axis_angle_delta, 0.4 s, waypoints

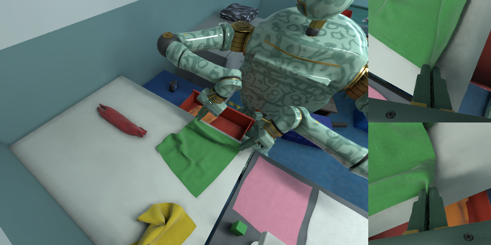R 435 -206 846, 30 -30 -90, -6 -95 30, 2. L 435 8 819, 45 -41 -79, -89 -23 -39, 2. Base. Camera 854 4 1405, -50 -34 -79, -61 79 4

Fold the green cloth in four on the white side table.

right position: 0.7 -2.4 4.5; rotation: -0.78 0.34 -0.52 9.5; gripper: 0.2
left position: 0.5 -2.7 1.2; rotation: -1.00 0.02 0.00 2.8; gripper: 0.3
base: 0.1 0.0 0.0
